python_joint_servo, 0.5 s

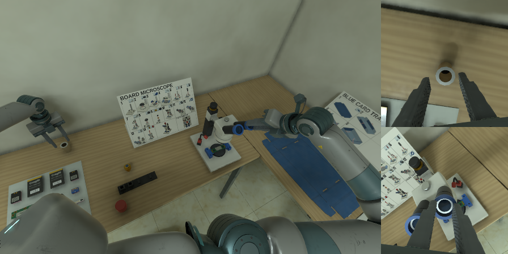R joints 112 109 -90 132 -91 71 -120, 432 -524 348, 64 11 -76, -40 -79 -46, 28. L joints 88 33 -108 63 97 -73 58, 740 317 85, 0 0 -100, 49 -87 0, 50. Torso joints 746. Base. Camera 48 -98 909, 59 -24 -77, -29 -96 8
right.servo_j([1.955, 1.895, -1.569, 2.302, -1.590, 1.240, -2.101])
right.gripper.move(0.028)
left.servo_j([1.536, 0.577, -1.879, 1.104, 1.694, -1.266, 1.020])
left.gripper.move(0.050)
torso.move(0.746)
base.move(0.000, 0.000, 0.000)

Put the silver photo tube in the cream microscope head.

right.servo_j([1.941, 1.876, -1.605, 2.296, -1.622, 1.204, -2.085])
left.servo_j([1.468, 0.547, -1.869, 1.036, 1.675, -1.223, 1.000])
torso.move(0.745)
